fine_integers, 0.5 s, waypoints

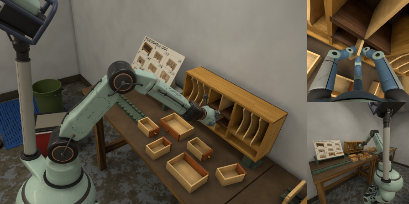R 627 -326 180, 83 -11 -54, -14 -99 -1, 2, tips 0 -12 147, 5 4 146, -7 4 145. Base. Camera -341 -728 943, 63 53 -57, 68 -73 6
62709,-32619,18047,27030,-1888,14710,189,0,-1194,14679,528,438,14598,-681,425,14482,0,0,0

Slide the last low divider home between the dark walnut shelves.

63115,-32702,18050,27007,-1892,14746,2115,0,-2239,14728,1762,1062,14634,-1709,941,14618,2,1,1
